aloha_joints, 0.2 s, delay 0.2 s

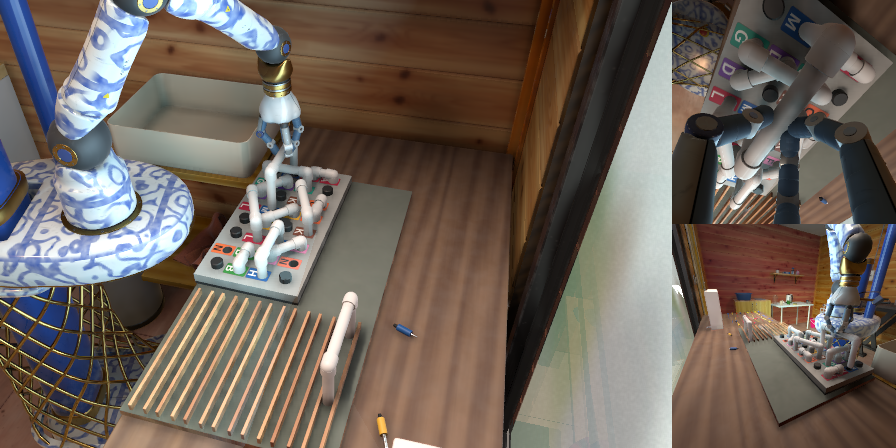R joints 12 26 48 116 -29 48 68, 422 188 162, 4 -1 -100, 97 -25 4, 11, tips 0 -18 145, 4 10 142, -6 10 142. Torso joints 548. Base. Camera 540 -948 920, 0 76 -65, 100 0 1
[0.201, 0.458, 0.845, 2.018, -0.503, 0.844, 1.185, 0.08, 0.000, -0.018, 0.145, 0.004, 0.010, 0.142, -0.006, 0.010, 0.142, 0.548, 0.000, 0.000, 0.000]

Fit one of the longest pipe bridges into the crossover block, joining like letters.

[0.163, 0.456, 0.813, 2.048, -0.556, 0.800, 1.233, 0.15, 0.000, 0.012, 0.126, -0.018, -0.010, 0.118, 0.018, -0.011, 0.117, 0.548, 0.000, 0.000, 0.000]
